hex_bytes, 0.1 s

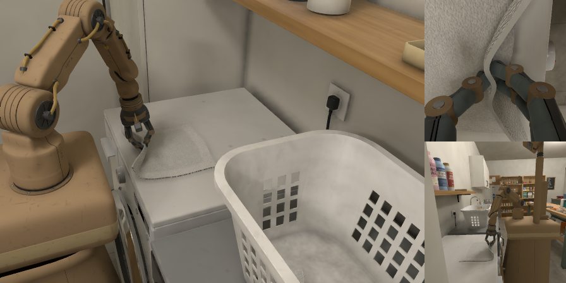R -181 633 967, 13 99 4, -93 14 -33, 0, tips 0 -9 123, 10 2 124, -10 6 125. Camera 679, 2 54 84, 100 -3 0

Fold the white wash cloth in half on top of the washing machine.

7FD7BA7FD75C7E680EFFF800800800800800800800800800
